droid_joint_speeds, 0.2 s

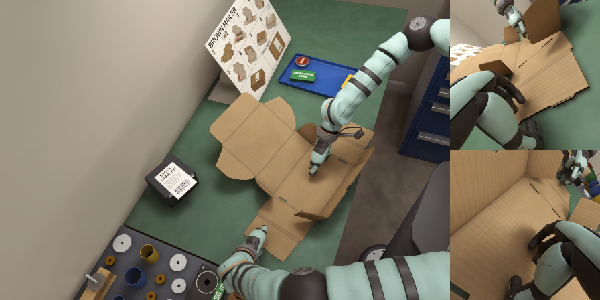R joints 74 37 -99 85 104 -34 -16, 444 -48 4, -2 -11 -99, 18 98 -11, 29, tips 13 11 90, 13 68 91, 6 37 62. L joints 75 54 -126 67 11 51 34, 480 261 2, 5 -24 -97, -23 94 -24, 17, tips 13 -19 90, 14 -59 92, 5 -37 62. Torso joints 335. Base. Camera 247 565 996, 41 -43 -81, -83 -54 -13

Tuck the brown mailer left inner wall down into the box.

[-0.01, -0.01, 0.01, -0.02, 0.03, -0.01, -0.03, 0.61, 0.000, 0.000, 0.000, 0.000, 0.000, 0.000, 0.000, 0.000, 0.000, -0.01, -0.06, 0.04, 0.05, 0.05, -0.13, 0.04, 0.83, 0.001, -0.008, -0.002, 0.004, 0.019, -0.008, 0.000, 0.000, -0.008, -0.001, 0.000, 0.000, 0.00]
